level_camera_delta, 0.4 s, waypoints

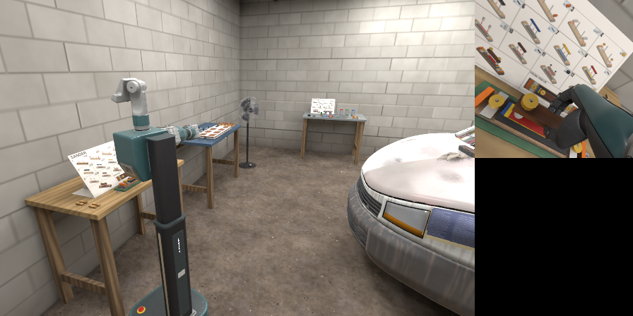R -730 675 1691, -7 100 -5, -94 -5 33, 22, tips 15 27 124, 24 64 126, 6 64 125, -10 43 56, -22 42 51. Base. Camera 768, 0 33 94, 100 0 0

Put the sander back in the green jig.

R497498500500500500485t504531488i498482494m499485493r500500500l501499501 B500500500
